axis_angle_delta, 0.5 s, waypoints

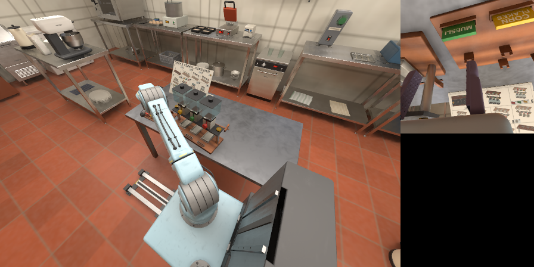R 656 -373 110, 0 -27 -96, 100 -1 0, 65. Base. Camera -20 119 778, 34 -55 -76, -85 -52 0

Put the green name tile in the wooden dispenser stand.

position: 1.9 0.1 -3.8; rotation: -0.89 0.02 0.45 1.6
base: 0.0 0.0 0.0
